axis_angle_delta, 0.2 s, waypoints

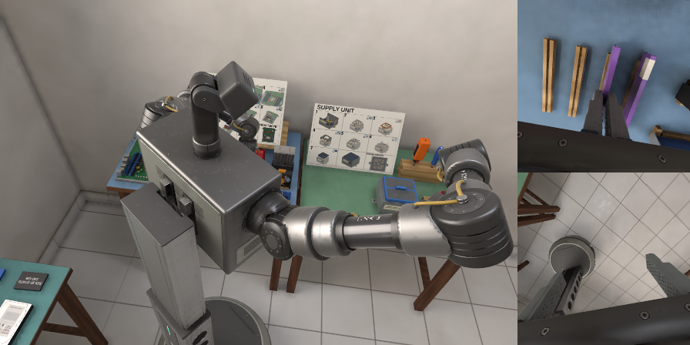R 400 -490 1320, 0 0 -100, 0 -100 0, 110. L 438 268 885, 0 0 -100, 62 -78 0, 5. Base. Camera -340 -548 2129, 50 47 -73, 72 -69 4

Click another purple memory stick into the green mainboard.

right position: 0.0 0.0 0.0
left position: 0.0 0.0 0.4; rotation: -0.41 -0.89 -0.19 0.1; gripper: 0.0
base: 0.0 0.0 0.0
